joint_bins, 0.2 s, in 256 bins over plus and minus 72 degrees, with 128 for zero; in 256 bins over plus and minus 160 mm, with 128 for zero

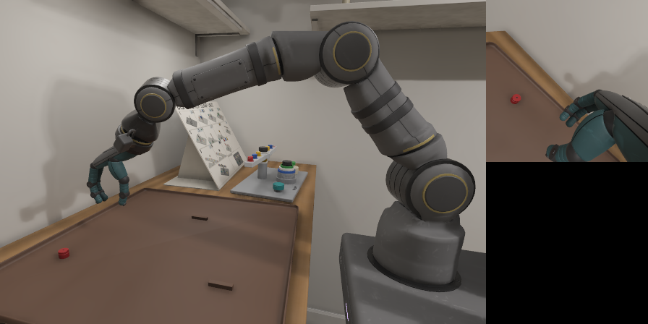R joints -10 31 5 79 -21 36 29, 621 118 89, 0 0 -100, 100 -5 0, 36, tips 12 15 104, 20 63 105, 5 64 105. Torso joints 475. Base. Camera 248 519 283, 26 -94 -23, -96 -27 3

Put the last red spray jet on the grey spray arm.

118 143 125 108 124 136 137 115 128 128 128 128 128 128 128 128 128 128 128 128 128
